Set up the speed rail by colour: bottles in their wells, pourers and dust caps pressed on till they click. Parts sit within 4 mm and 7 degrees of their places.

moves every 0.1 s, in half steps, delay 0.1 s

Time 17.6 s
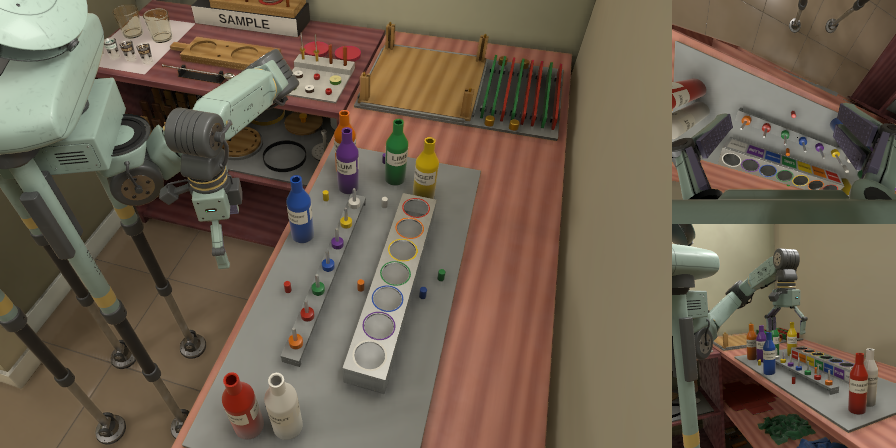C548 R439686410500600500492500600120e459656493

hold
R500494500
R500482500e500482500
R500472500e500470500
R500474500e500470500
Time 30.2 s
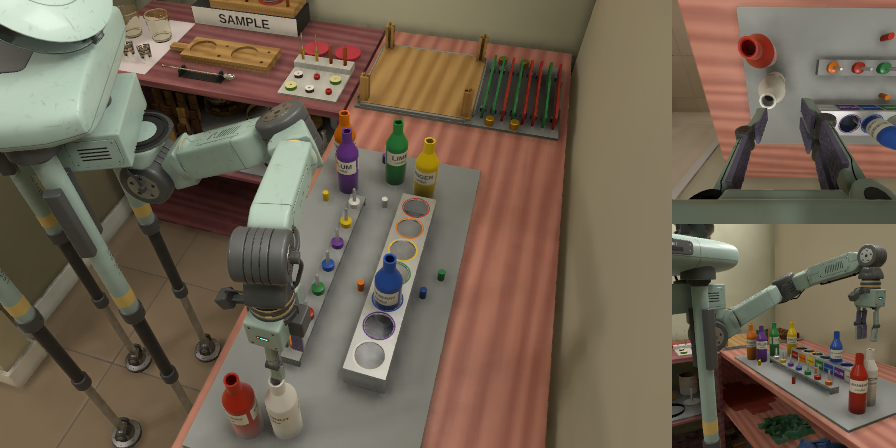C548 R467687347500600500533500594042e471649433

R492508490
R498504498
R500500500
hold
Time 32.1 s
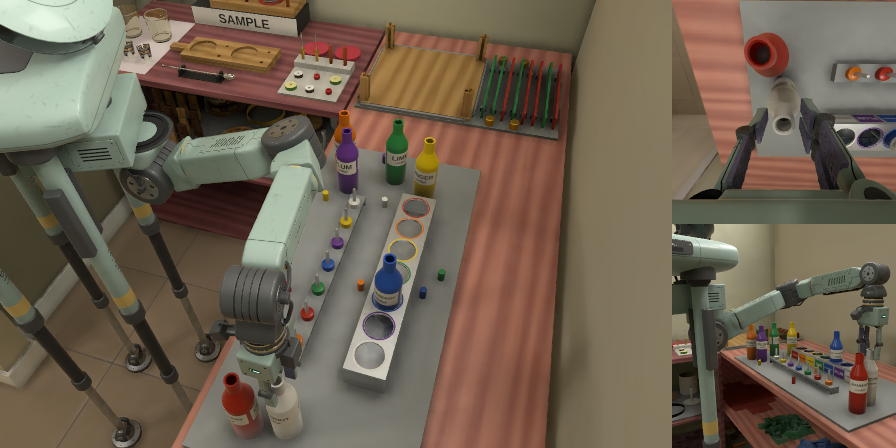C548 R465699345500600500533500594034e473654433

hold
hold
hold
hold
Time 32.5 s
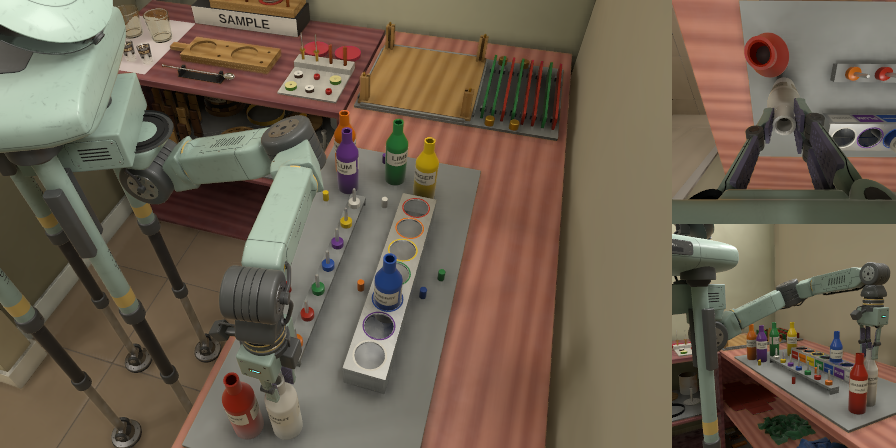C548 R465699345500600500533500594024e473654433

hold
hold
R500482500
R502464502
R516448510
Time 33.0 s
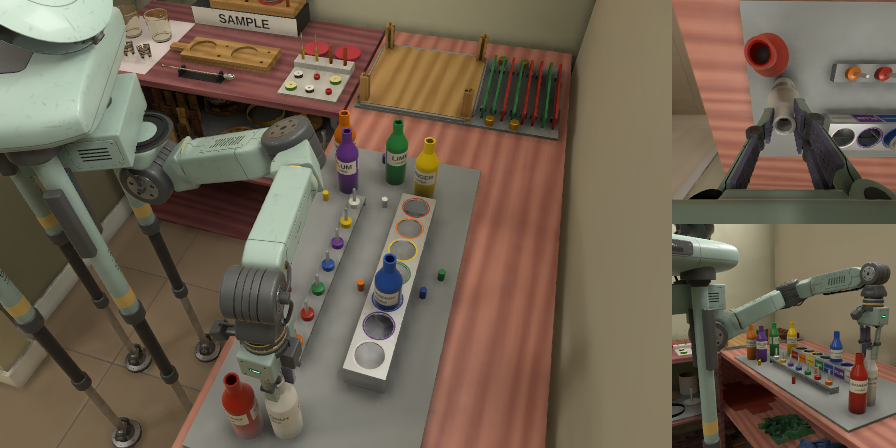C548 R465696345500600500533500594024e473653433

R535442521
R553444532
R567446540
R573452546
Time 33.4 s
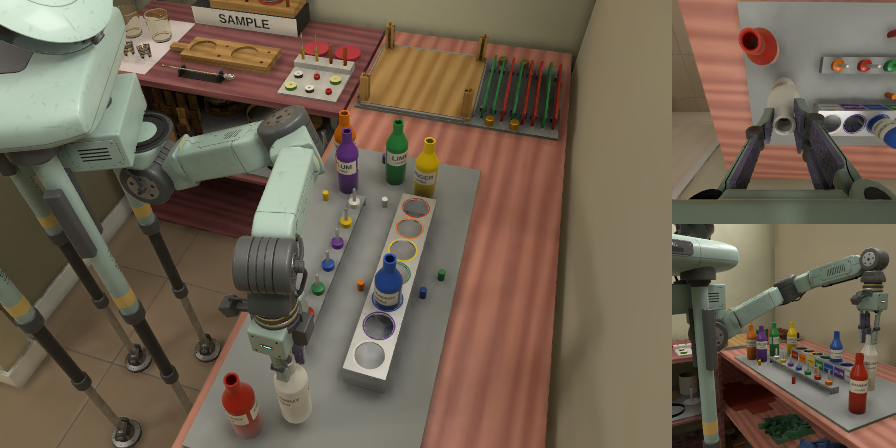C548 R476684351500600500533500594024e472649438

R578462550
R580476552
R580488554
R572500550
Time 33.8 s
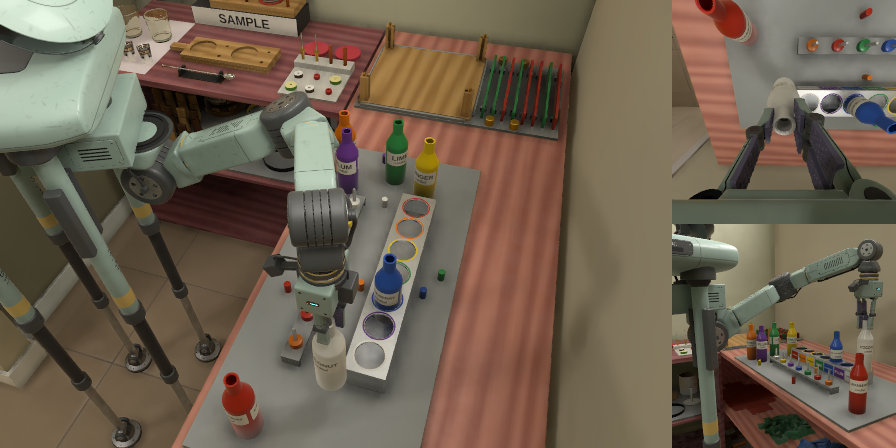C548 R491679361500600500533500594024e474648446

R561510544
R547512535
R533510525
R516504512
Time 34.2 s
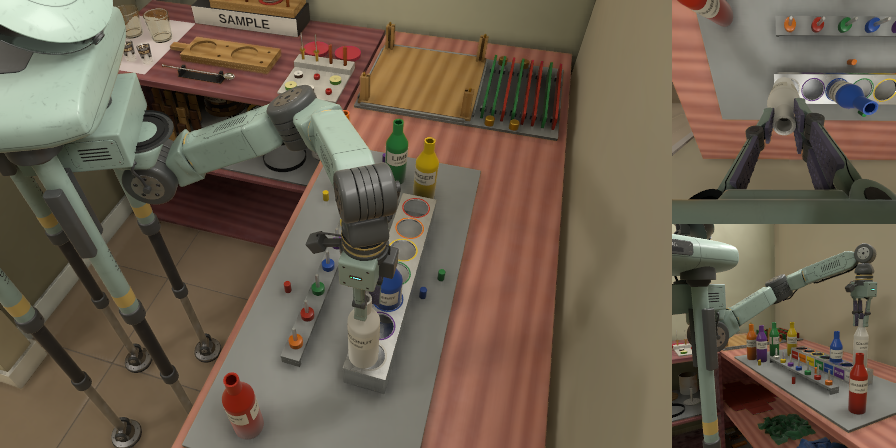C548 R503681370500600500533500594024e476650451

hold
R500498500
hold
R500500500
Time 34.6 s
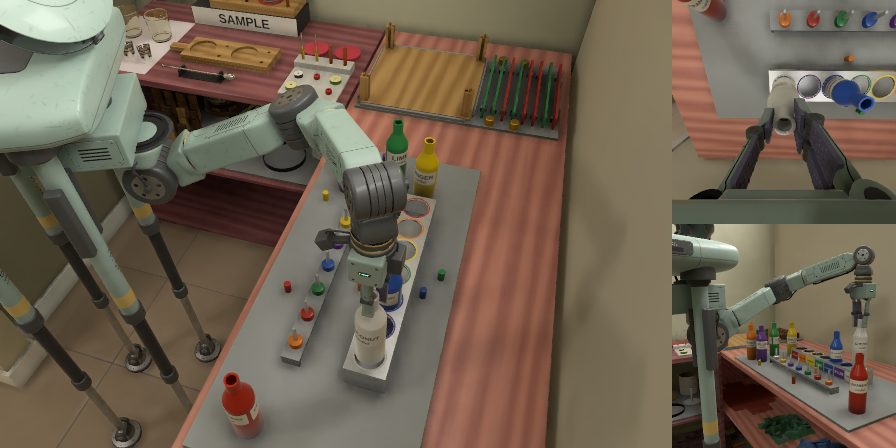C548 R504681371500600500533500594024e476650452

R500504500
R498512500
R500522502
R500532502
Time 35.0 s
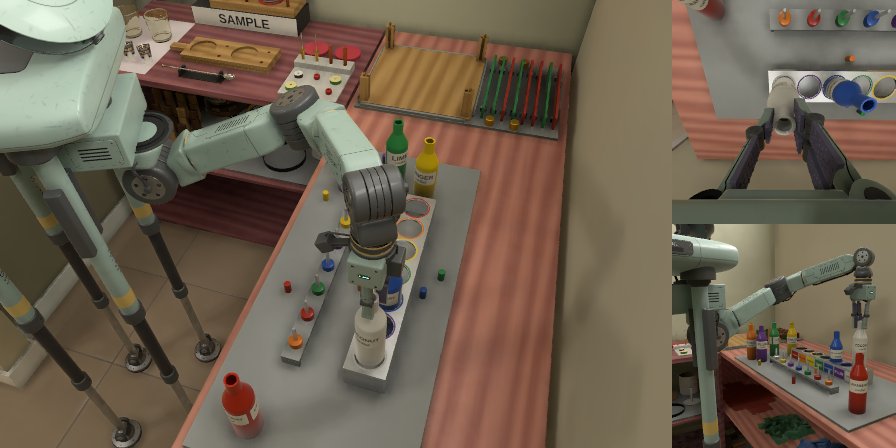C548 R504684371500600500533500594024e477651453

R500542500
R498548500
R500544500
R500534500
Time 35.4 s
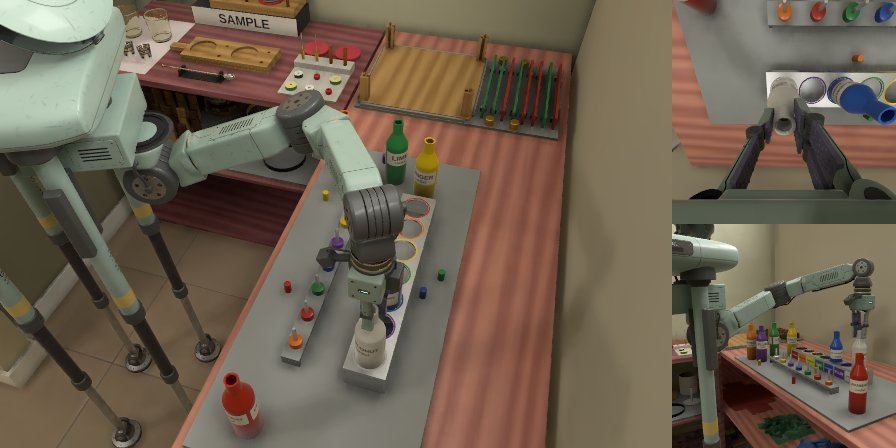C548 R504694371500600500533500594024e479656455

R500522500
R500512500
R500504500
R498500500
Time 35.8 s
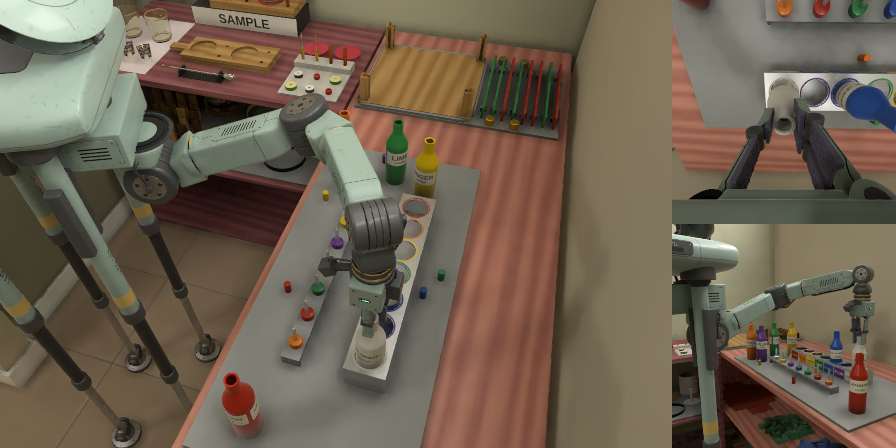C548 R504698371500600500533500594024e480658456

hold
hold
R500502500500500500518
hold
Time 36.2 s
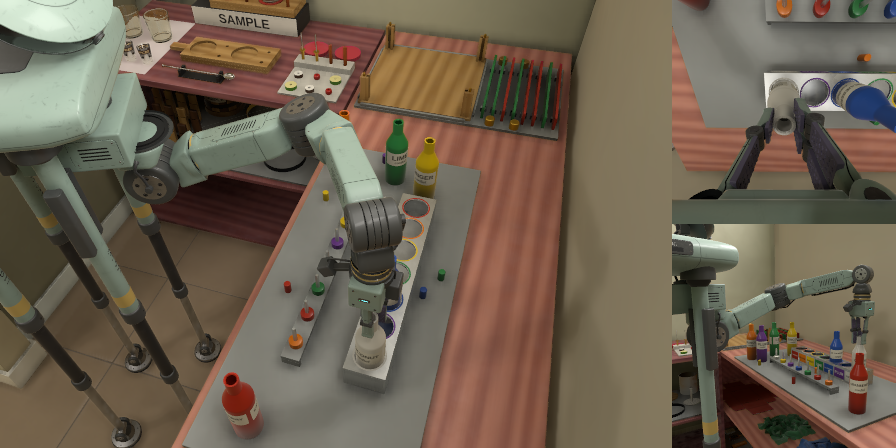C548 R504698371500600500533500594024e480658456

hold
R500500500
hold
hold
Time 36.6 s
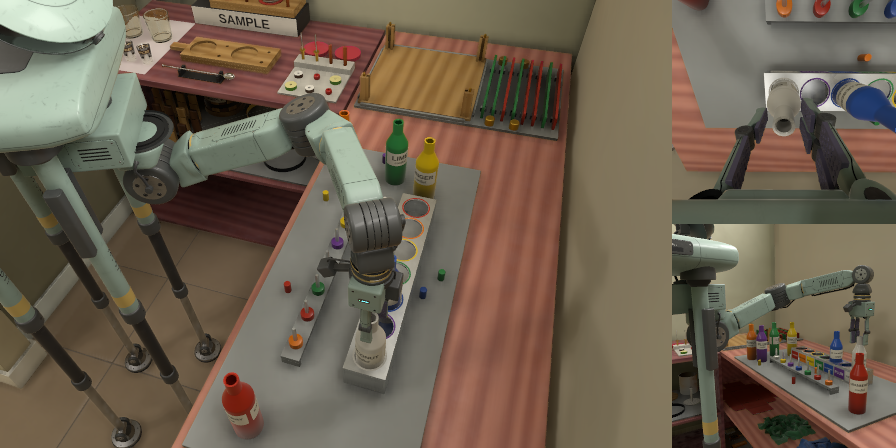C548 R504698371500600500533500594042e480658456

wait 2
R500484500
R496468500
R482454501
R464450499
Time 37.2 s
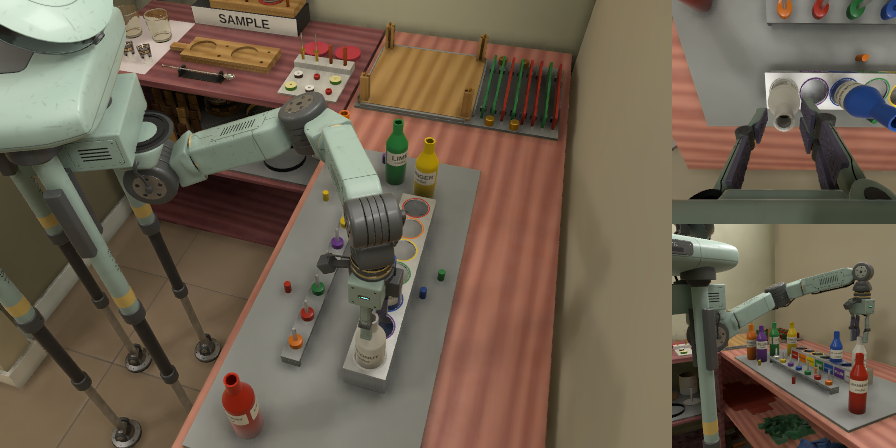C548 R503694371500600500533500594042e479655455

R442452490
R425462480
R411474467e485472476
R405486457e485478466
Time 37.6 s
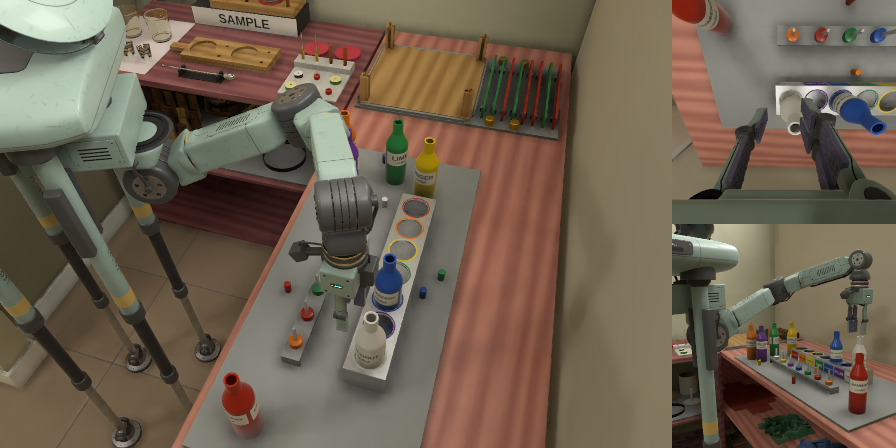C548 R490684368501600500533500594042e476649453

R398494451e485484458
R400502449e485490454
R400508447e482492449
R402512447e482494445
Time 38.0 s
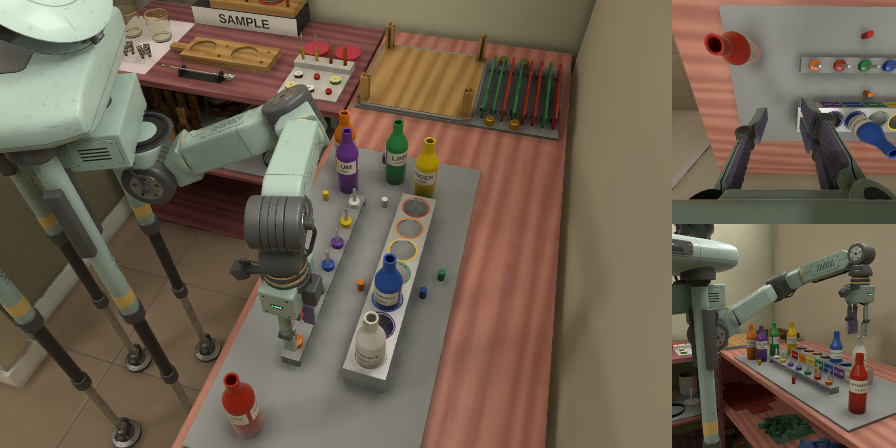C548 R468683357501600500533500594042e472646442

R415516455e482496449
R425518460
R443518472
R463514483e499516476
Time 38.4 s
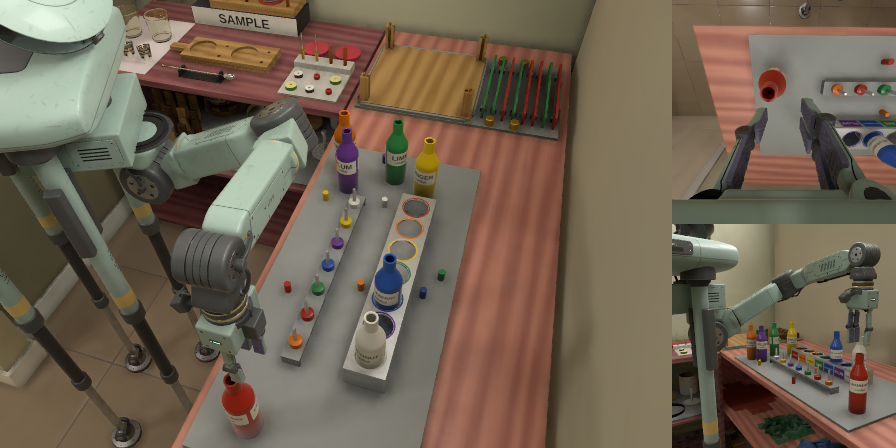C548 R450687347501600500533500594042e469646433

R484508492
R496504498
hold
hold
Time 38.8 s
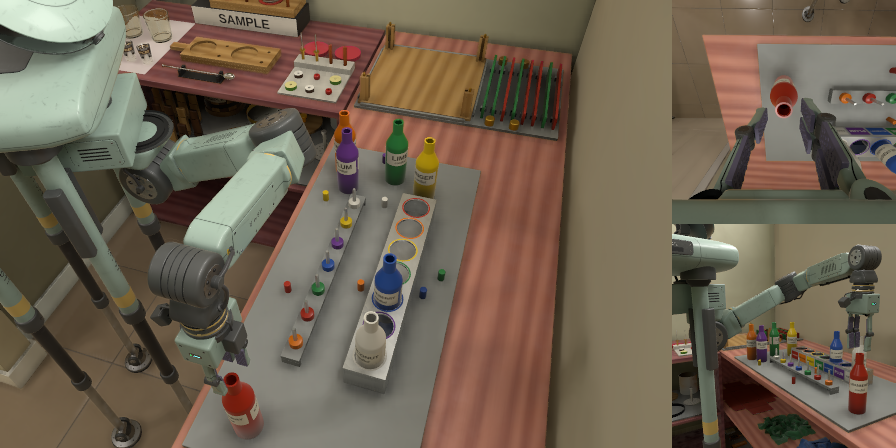C548 R447689346500600500533500594042e469648431

R500516500
R500532500
R502540500
R502538498
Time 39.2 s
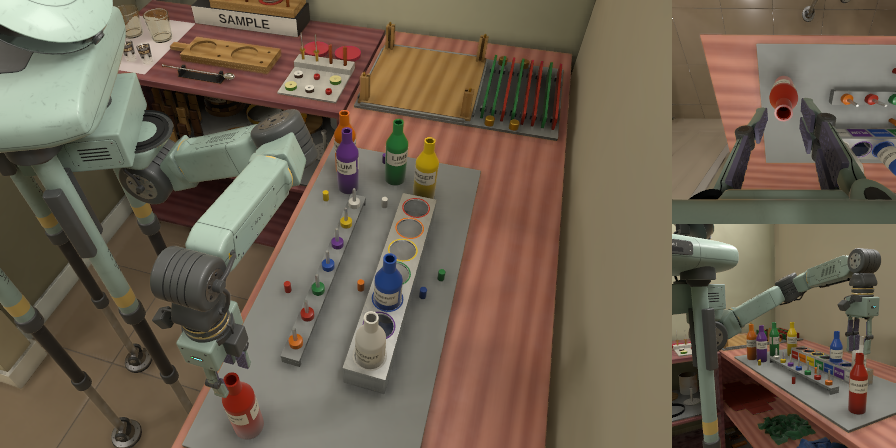C548 R447694346500600500533500594042e471650431

R500532500
R500522500
R500512500
hold
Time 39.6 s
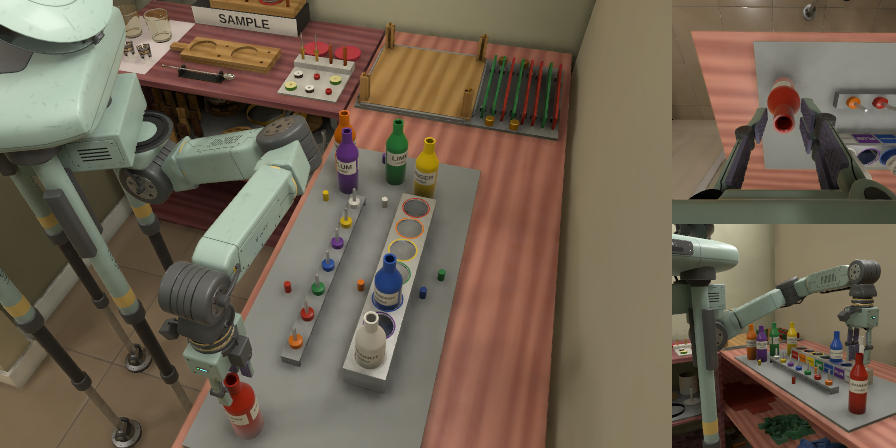C548 R447699346500600500533500594042e472652431

hold
hold
R500500500500502500460
R500500500500502500460
R500500500500500500460
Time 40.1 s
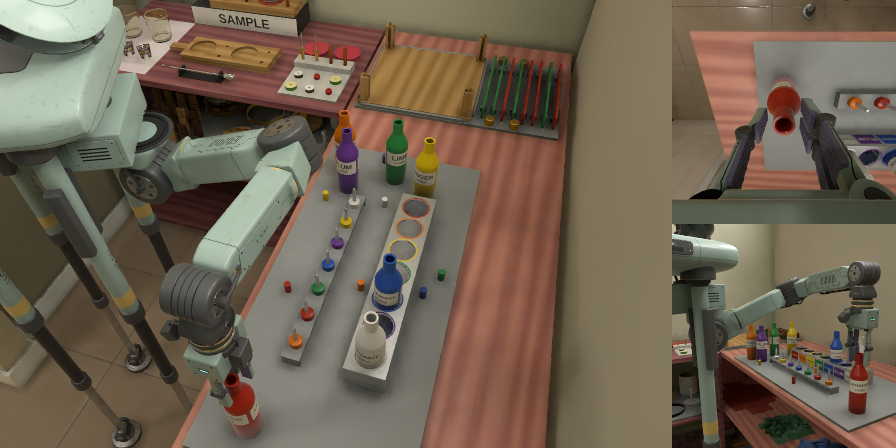C548 R447699346500600500534500594037e472652431

R500500500500500500462
hold
hold
hold
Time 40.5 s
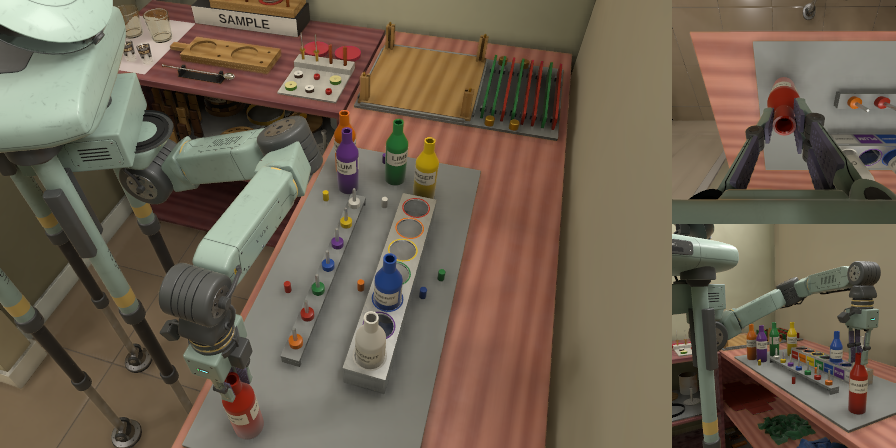C548 R447699346500600500534500594024e472652431

hold
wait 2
R500482500
R502464502
R516452514500498500500
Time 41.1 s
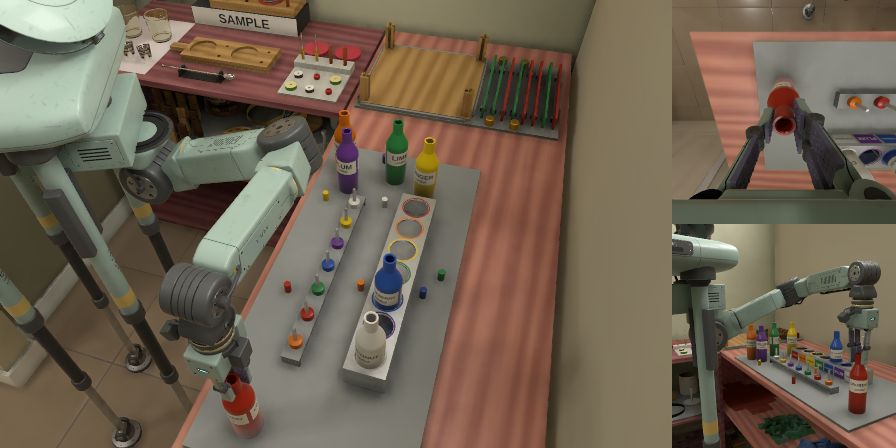C548 R447697346500600500534500594024e471651431

R535448529
R556448548
R568448562
R574454568500498500500
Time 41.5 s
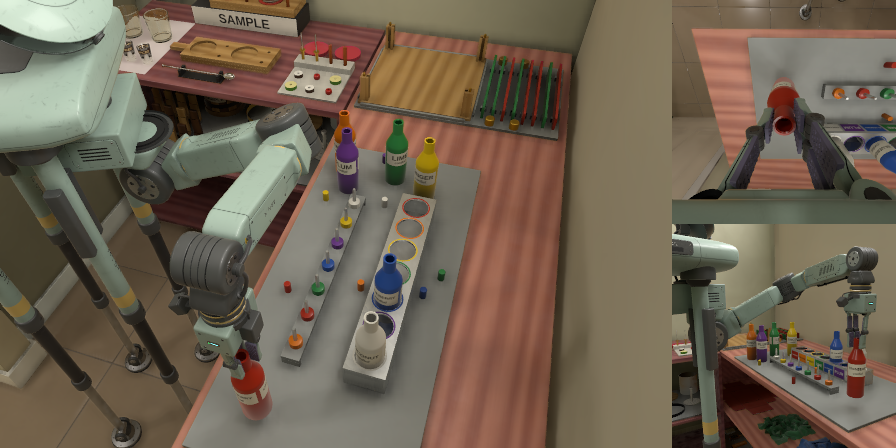C548 R456686353500600500533500594024e473647441

R578458572
R576466576500498500500
R572470580500498500500
R569478586502498500500
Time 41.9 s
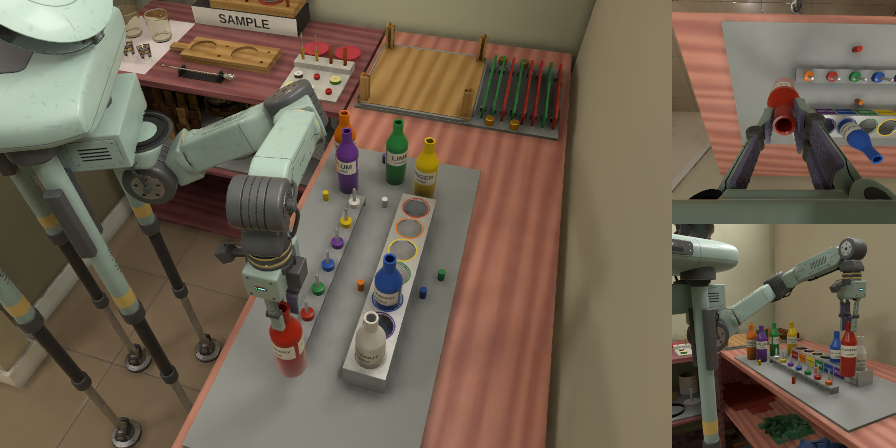C548 R472678370500600499532501595024e475647457

R565484586502498500500
R563490590
R559494594500498500500
R555496596
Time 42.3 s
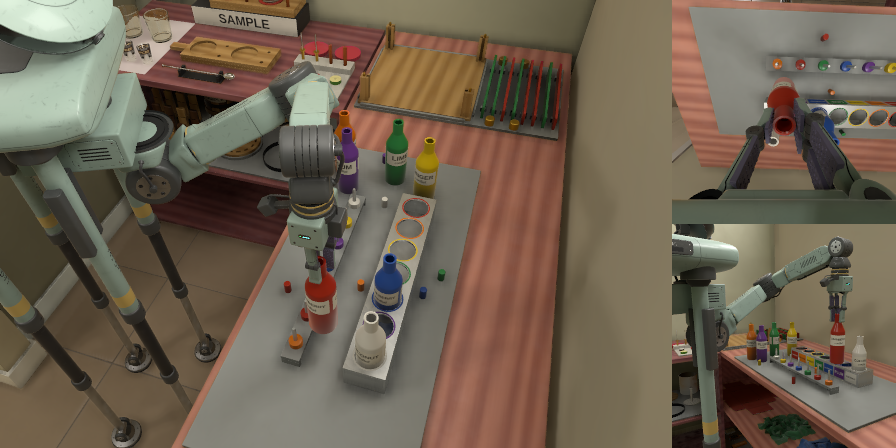C548 R486675389500600500531500595024e476649474

R557500596502498500500
R557502594502498500500
R557504594e476498573
R559504592500498500500e468486571
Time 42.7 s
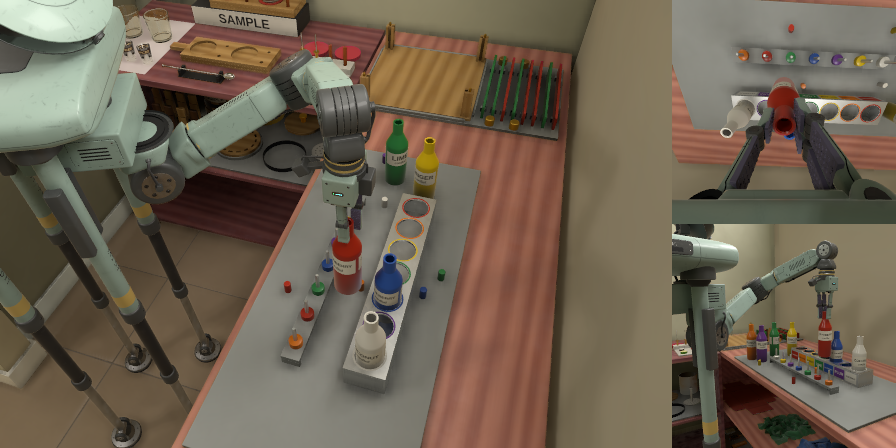C548 R498675410500600500529500596024e473652491

R561504590e476496557
R563506590502498500500
R567508592502498500500
R567506588e481502537
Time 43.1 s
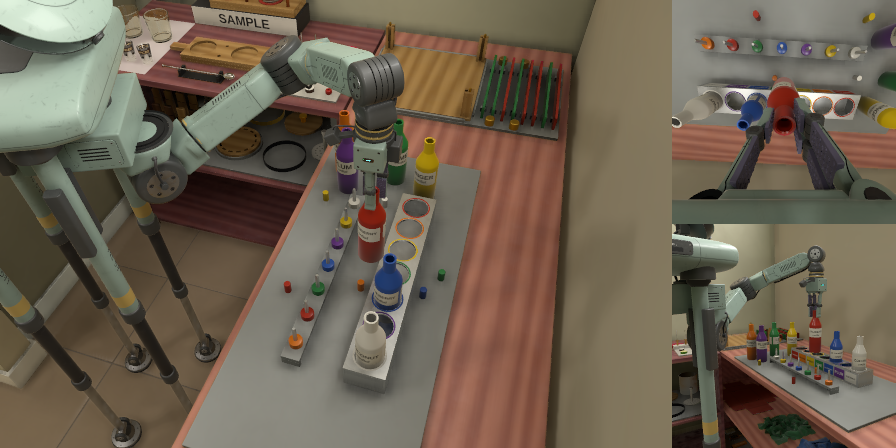C548 R511677430499600500528500596024e468653502

R567508588500498498500e477488533
R569508588500496498500e483494525
R567510584
R562512578
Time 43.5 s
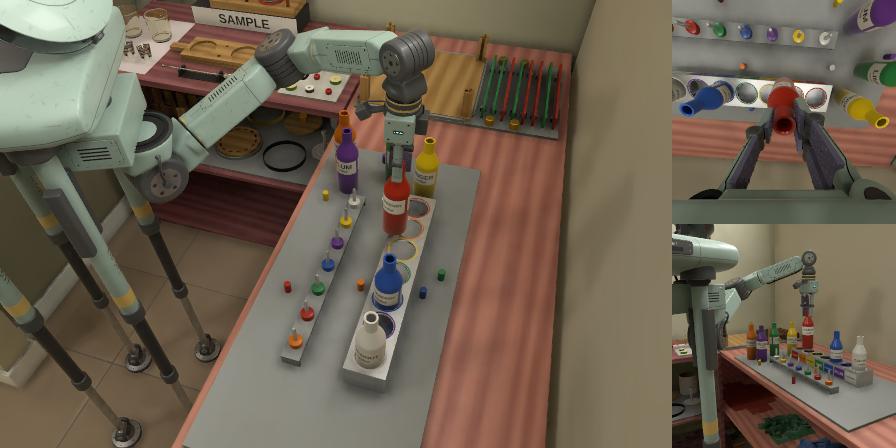C548 R526679450500600500526500597024e465653507

R554510568
R542508553502498498500
R527506531
R512502516
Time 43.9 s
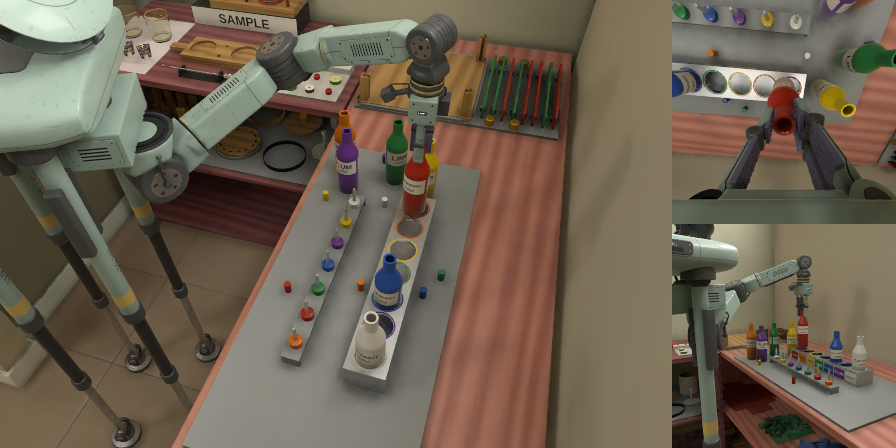C548 R536681464500600500525500597024e466655508

R502500504500500500500
R500498500
hold
hold
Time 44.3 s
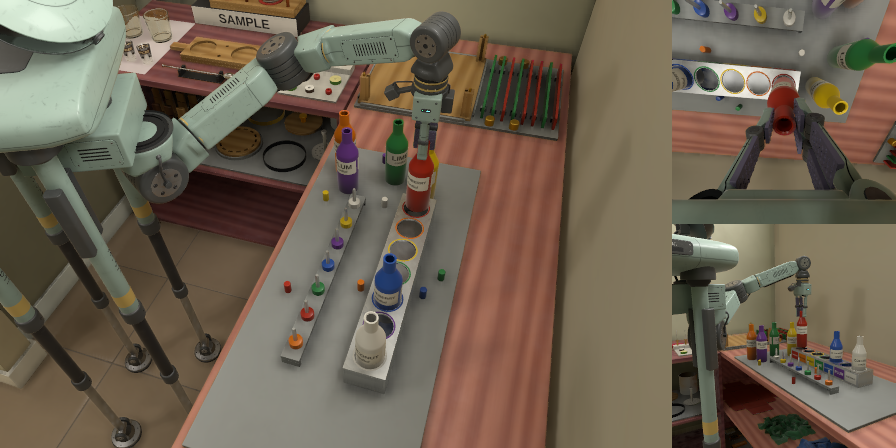C548 R537682465500600500525500597024e466655508

R498504498
R498510498
R498522500
R498532500
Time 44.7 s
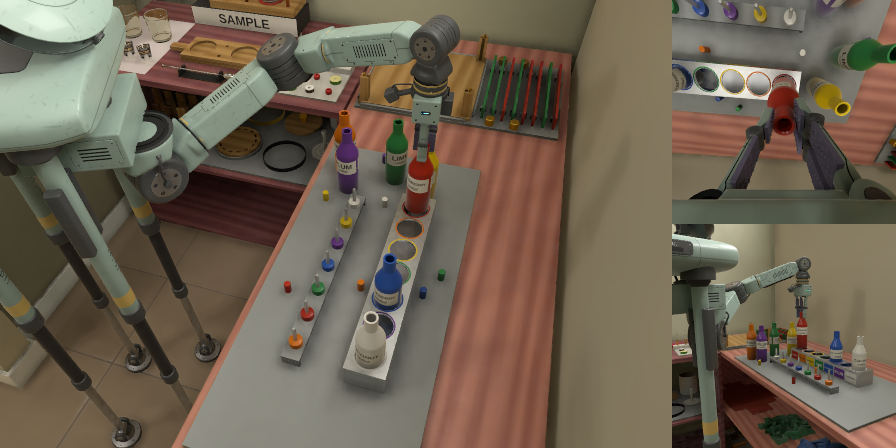C548 R537684464500600500525500597024e465656509

R500544500
R500548498
R500544500
R500534500
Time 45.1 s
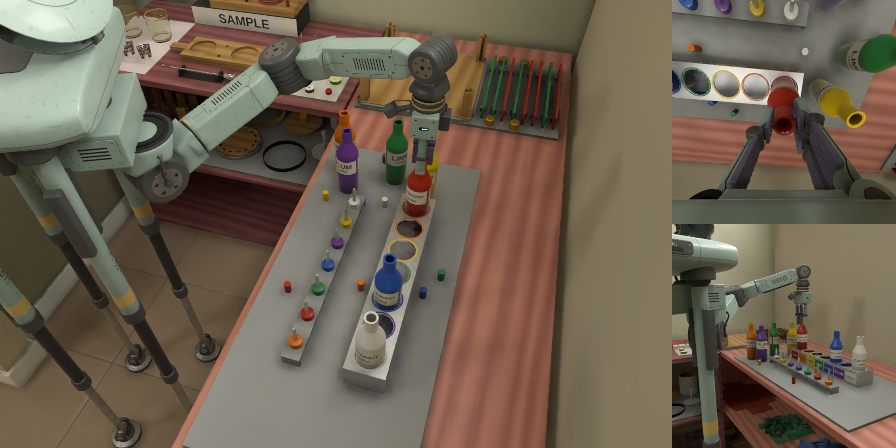C548 R537694464500600500525500597024e465661512

R500524500
R500514500
R498504500
hold
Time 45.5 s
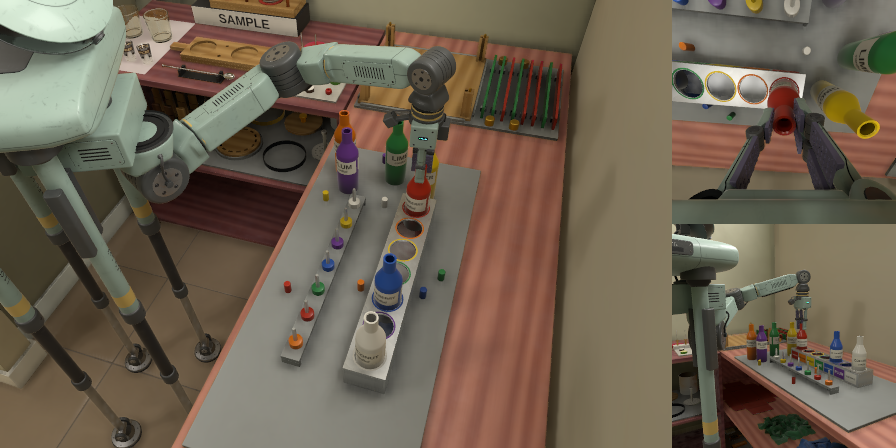C548 R537698464500600500525500597024e465663513

hold
hold
R500500500500500500518
hold
hold
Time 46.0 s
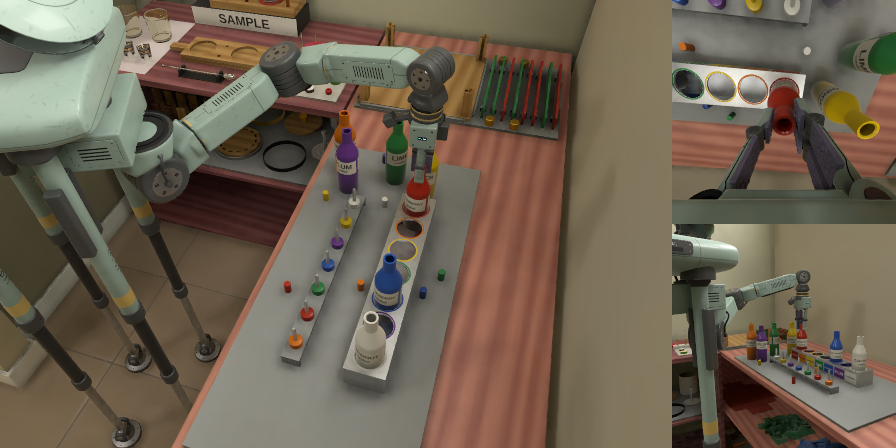C548 R537698464501600500525500597028e465663513

hold
hold
hold
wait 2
R500484500
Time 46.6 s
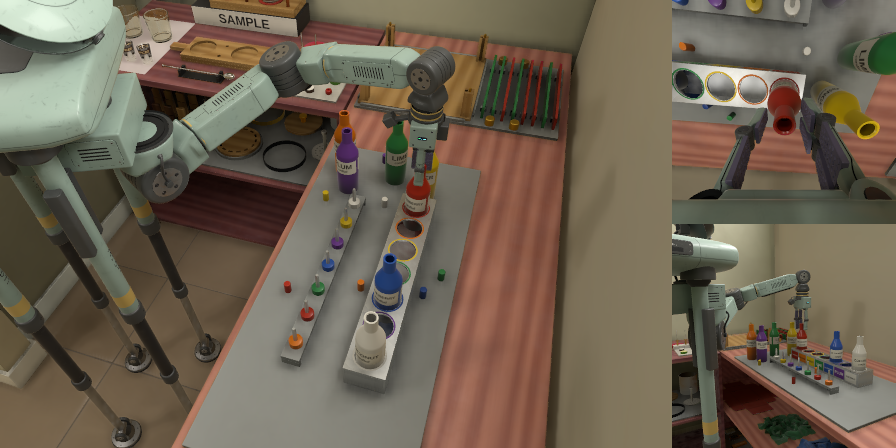C548 R537698464500600500525500597042e465663513

R500468500
R494456506500496500500
R489452518500494500500
R485456538500490500500
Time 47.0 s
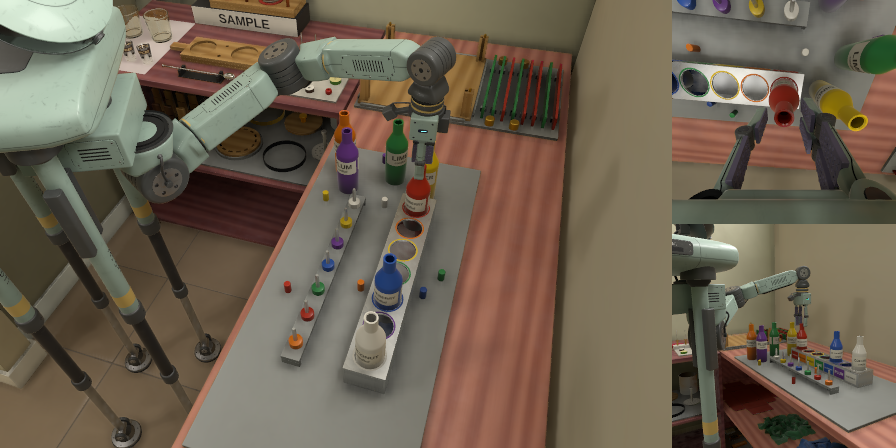C548 R536691465500600500523500597042e464659513

R486466558500486500500
R486478576500486502500
R487488588500486502500
R487498594500486500500
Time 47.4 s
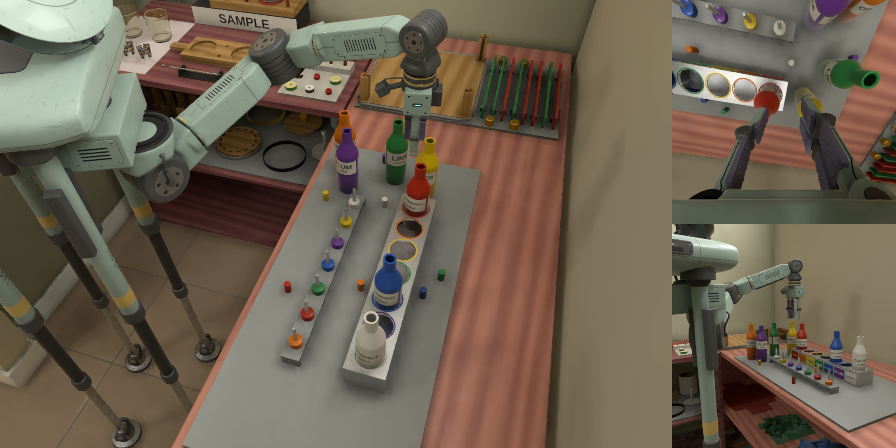C548 R533684479500600500514500599042e458657519

R489506592500486500500
R491512588500486500500
R492516576500486500500
R494520558502488500500
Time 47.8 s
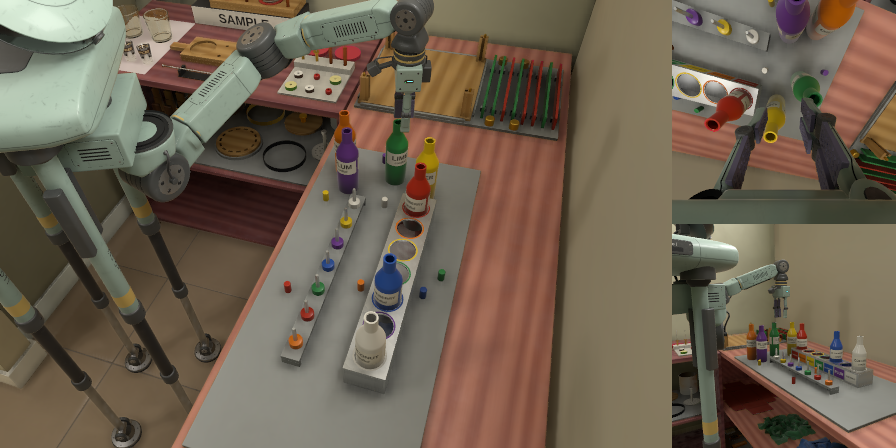C548 R530686498500600500504500600042e450659527

R495518536
R499510518500498500500
hold
R500500500
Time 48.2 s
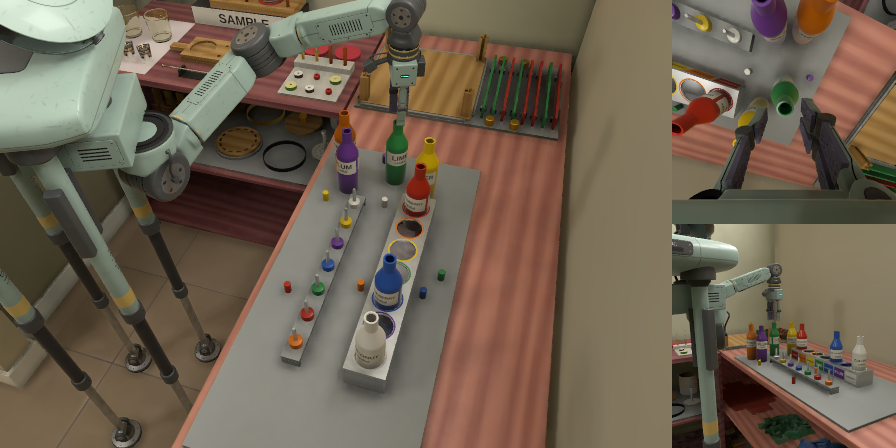C548 R529689506500600499499501600042e448660530

hold
R500502500
R498516500
R498532500
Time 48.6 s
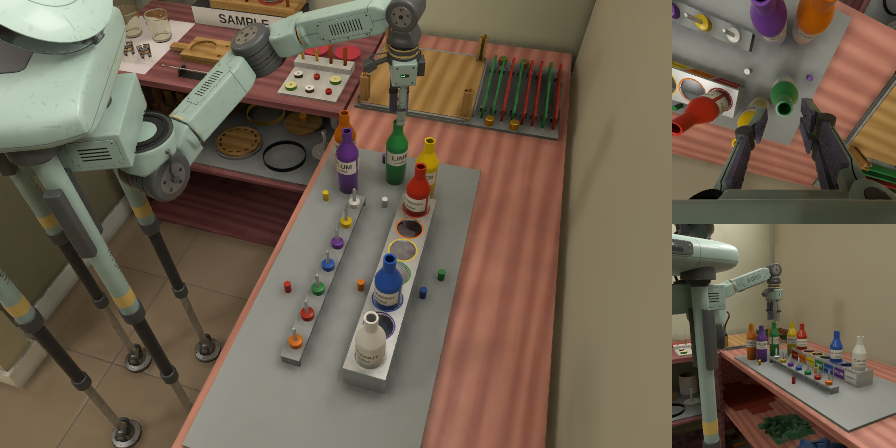C548 R529689505500600500499500600042e448661530

R498540500e494502508
R500538498e488492506
R500528500e494496504
R500520500500500500500
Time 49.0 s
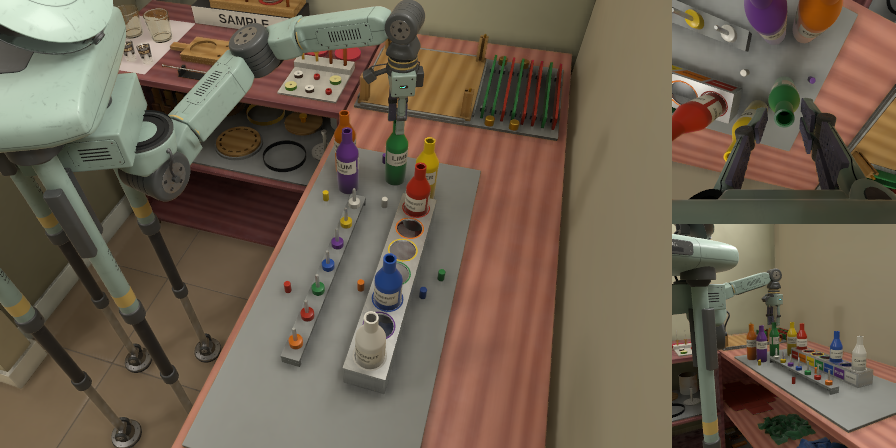C548 R529697505500600500499500600042e446661532

R500512500
hold
hold
hold
